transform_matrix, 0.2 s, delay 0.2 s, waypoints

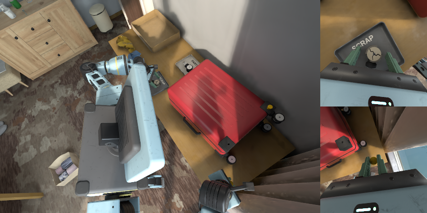R 508 -185 315, 41 13 -90, 30 -95 0, 19. L 234 539 40, 37 -16 -91, -39 -92 0, 72. Base. Camera 366 -186 1068, -11 45 -89, 98 -10 -17
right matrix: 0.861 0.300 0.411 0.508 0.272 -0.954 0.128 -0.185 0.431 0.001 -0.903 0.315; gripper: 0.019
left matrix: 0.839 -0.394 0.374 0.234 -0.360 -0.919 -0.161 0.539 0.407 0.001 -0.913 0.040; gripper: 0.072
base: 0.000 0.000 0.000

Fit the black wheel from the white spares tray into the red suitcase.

right matrix: 0.861 0.300 0.411 0.508 0.271 -0.954 0.128 -0.185 0.431 0.001 -0.903 0.315; gripper: 0.000
left matrix: 0.785 -0.512 0.350 0.276 -0.467 -0.859 -0.208 0.555 0.407 0.000 -0.913 0.100
